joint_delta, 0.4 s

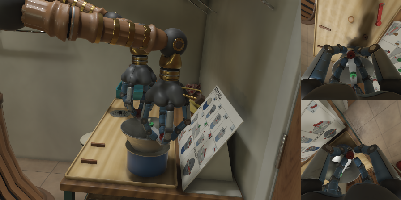R joints 22 75 -89 55 76 -82 -164, 863 -178 989, 0 -1 -100, -95 -30 1, 37, tips 0 -28 179, 28 -1 179, 0 28 179, -28 0 179. L joints 21 68 -88 82 -112 89 137, 726 12 991, 0 1 -100, 24 97 1, 37, tips 0 28 179, 28 0 178, -1 -28 179, -28 0 179. Torso joints 485. Base. Camera 958 -901 1337, -19 93 -31, 97 22 6

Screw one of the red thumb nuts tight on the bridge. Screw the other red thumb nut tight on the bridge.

R500500500500500500500485t500509500i492501500m500492500r506500500 L500500500499501500499486t500491500i492500500m501507500r507500500 B500500500
